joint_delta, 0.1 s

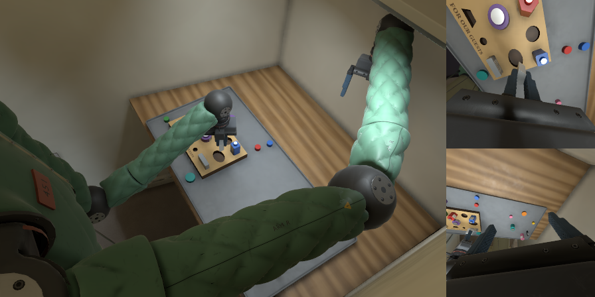R joints 73 15 -66 53 67 -110 13, 974 -128 367, -24 -12 -96, 35 -93 3, 110. L joints 7 -5 -6 108 -5 -113 54, 647 145 131, 4 0 -100, 76 -65 4, 15. Torso joints 940. Camera 233 -410 1085, 34 46 -82, 79 -61 -1

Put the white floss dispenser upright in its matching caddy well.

L478496549528489504543485
